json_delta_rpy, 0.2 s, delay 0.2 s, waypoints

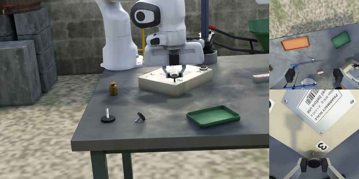R 398 -66 72, 0 0 -100, -21 98 0, 29. L 623 293 300, 0 0 -100, 0 -100 0, 80. Camera 1753 177 504, -91 -26 -33, -25 97 -8

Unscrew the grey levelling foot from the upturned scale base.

{"right": {"position": {"x": 0.5, "y": -0.1, "z": -1.7}, "rotation": {"roll": -0.1, "pitch": 0.0, "yaw": 46.5}, "grip": 0.31}, "left": {"position": {"x": 0.1, "y": 0.0, "z": 0.1}}}
